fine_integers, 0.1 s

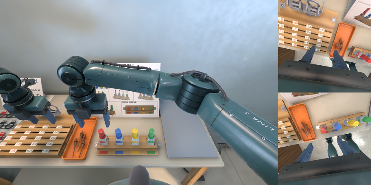R 377 158 998, -2 0 -100, 1 -100 0, 80. L 415 377 963, 11 1 -99, 2 -100 -1, 60. Base. Head 0 40. Camera 114 0 1362, 76 0 -64, 0 -100 0
37726,15776,99775,31395,214,-277,8037,41536,37749,96308,-31309,-285,-1652,6033,0,0,0,11,7001

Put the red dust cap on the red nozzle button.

done
